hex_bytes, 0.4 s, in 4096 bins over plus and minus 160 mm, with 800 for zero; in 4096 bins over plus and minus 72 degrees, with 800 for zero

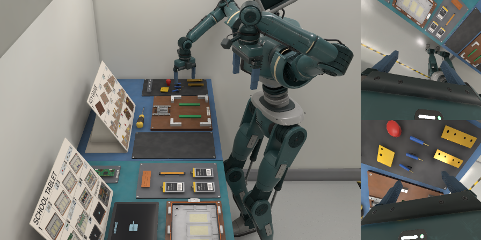R 20 1031 2074, 0 100 0, 83 0 56, 102. L 202 588 1192, 0 100 0, -34 0 94, 110. Base. Camera 1109, 0 53 85, 100 0 0

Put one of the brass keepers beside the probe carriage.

A5BC0980F804805A4F12A800800800800800800000800800800
